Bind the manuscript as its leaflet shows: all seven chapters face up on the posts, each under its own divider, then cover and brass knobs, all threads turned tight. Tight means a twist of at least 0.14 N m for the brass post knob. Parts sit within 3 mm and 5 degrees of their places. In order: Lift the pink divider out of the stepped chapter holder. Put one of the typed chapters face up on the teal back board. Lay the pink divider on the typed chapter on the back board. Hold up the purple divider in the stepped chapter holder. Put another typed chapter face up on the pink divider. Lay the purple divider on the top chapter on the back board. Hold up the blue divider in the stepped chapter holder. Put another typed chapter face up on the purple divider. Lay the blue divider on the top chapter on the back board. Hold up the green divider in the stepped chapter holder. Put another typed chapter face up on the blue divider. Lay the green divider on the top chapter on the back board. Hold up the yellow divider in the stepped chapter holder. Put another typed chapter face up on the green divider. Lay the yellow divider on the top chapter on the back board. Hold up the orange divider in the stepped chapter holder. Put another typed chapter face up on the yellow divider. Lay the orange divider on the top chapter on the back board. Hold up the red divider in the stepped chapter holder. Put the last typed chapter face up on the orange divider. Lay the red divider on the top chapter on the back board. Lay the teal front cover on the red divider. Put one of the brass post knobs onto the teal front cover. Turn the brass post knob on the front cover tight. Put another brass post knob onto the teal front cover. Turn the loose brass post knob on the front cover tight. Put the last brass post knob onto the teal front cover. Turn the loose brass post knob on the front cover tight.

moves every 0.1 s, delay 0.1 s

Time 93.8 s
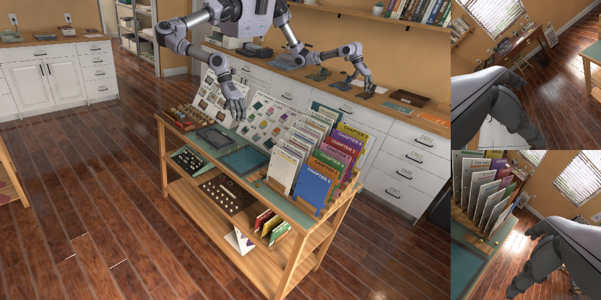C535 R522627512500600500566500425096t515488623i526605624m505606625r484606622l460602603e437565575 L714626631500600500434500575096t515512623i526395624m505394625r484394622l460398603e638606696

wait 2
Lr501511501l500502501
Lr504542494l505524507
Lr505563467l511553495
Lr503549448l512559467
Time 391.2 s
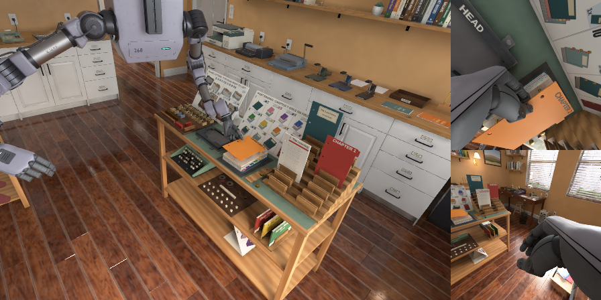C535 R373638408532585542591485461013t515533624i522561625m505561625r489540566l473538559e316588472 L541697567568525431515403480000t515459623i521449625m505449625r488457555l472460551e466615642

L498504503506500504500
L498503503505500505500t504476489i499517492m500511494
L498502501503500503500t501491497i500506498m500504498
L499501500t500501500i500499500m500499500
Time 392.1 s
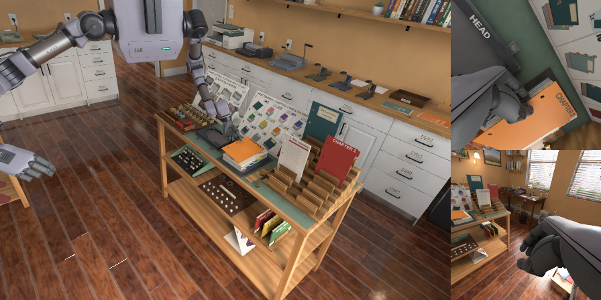C535 R373638408532585542591485461013t515533624i522561625m505561625r489540566l473538559e316588472 L540699568567534434520406472000t515461624i521447626m505447625r488457555l472460551e466616640

Lt500506501m500494500r500503506l501502505
Lr500502507l501503506
Lt500501500r500502506l500501505
Lt500499500i500499500r500501505l500500504
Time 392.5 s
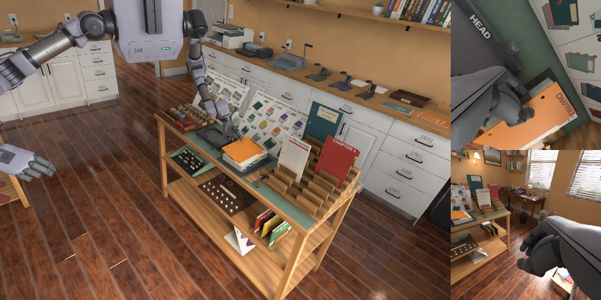C535 R373638408532585542591485461013t515533624i522561625m505561625r489540566l473538559e316588472 L540699568567534434520406472011t515467624i521441626m505441625r489459561l473462555e466616640

L499500501
L496500504
L492500509
R500500500 L488499512
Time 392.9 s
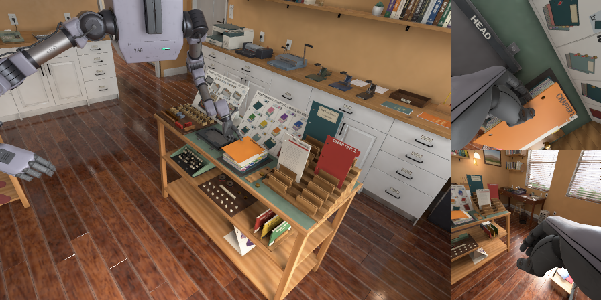C535 R373638408532585542591485461013t515533624i522561625m505561625r489540566l473538559e316588472 L539699568567534434520406472011t515466624i522440626m505441625r489460566l473462559e465616641

L488496512t500502500i500498500m500498500
L491486509499498501500t500505500i501495500m500494500
L494478504498494502500t500508500i501491500m500491500
L495480499495484504500t500510500i501490500m500490500
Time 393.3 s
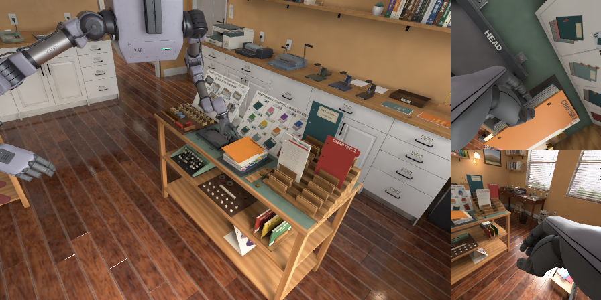C535 R373638408532585542591485461013t515533624i522561625m505561625r489540566l473538559e316589472 L535696573567534434521406473015t515468624i522438625m505438625r489460566l473462559e463611645

L493488496492473507500t500511500i501489500m500489500
L491493493488462510500t500511500i501489500m500489500
L491493491485455511500t500511500i501489500m500489500
L491492490483452510500t500511500i501489500m500489500
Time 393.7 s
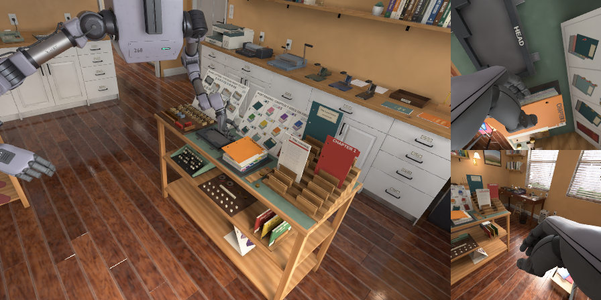C535 R373638408532585542591485461013t515533624i522561625m505561625r489540566l473538559e316588472 L532690573583536458537407493042t515481624i523425626m505424625r489460566l473462559e456612643

L492492491484454509500t500512500i501490500m500489500
L494493492483453508500t500512500i501490500m500489500
L497494493482452506500i501493500
L498495493481450504500
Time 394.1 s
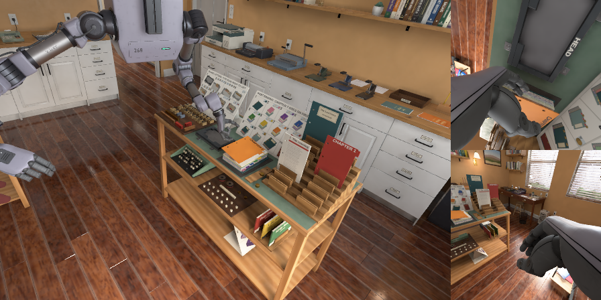C535 R373638408532585542591485461013t515533624i522561625m505561625r489540566l473538559e316588472 L529687572589544509537417542070t515496624i524411626m505410625r489460566l473462559e447620631

L500496494480449503500
L502498495480448502500
L503499497480449501500
L504499498479449499500
